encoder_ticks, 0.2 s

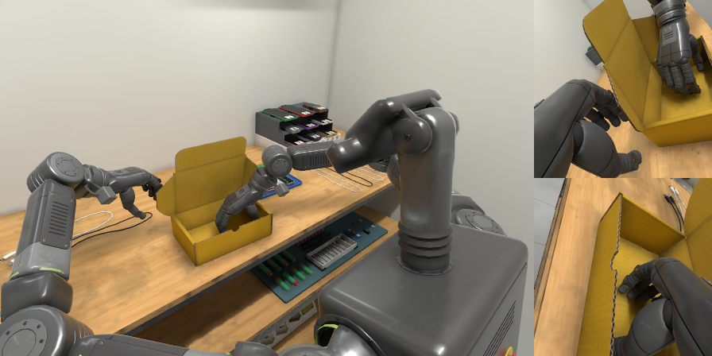R joints 115 33 -99 97 101 -49 -4, 546 -26 837, 0 0 -100, 41 91 0, 56, tips 15 11 124, 21 82 126, 4 81 125, -13 83 122, -28 84 109. L joints 102 42 -65 68 123 -72 -49, 633 170 959, 9 -35 -93, -26 90 -36, 39, tips 15 -19 125, 20 -73 126, 4 -74 126, -13 -75 122, -27 -77 109. Torso joints 135. Base. Camera -29 392 1384, 66 -59 -47, -66 -75 3
3353,2427,926,3149,3198,1486,1998,56,15,11,124,21,82,126,4,81,125,-13,83,122,-28,84,109,3207,2528,1308,2820,3449,1229,1488,39,15,-19,125,20,-73,126,4,-74,126,-13,-75,122,-27,-77,109,135,0,0,2048

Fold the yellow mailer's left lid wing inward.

3351,2420,915,3145,3191,1479,2004,62,15,11,125,20,90,126,4,86,127,-13,83,122,-28,84,109,3217,2605,1266,3020,3373,1375,1683,40,14,-19,124,21,-74,126,4,-74,125,-13,-75,122,-27,-77,109,134,0,0,2048
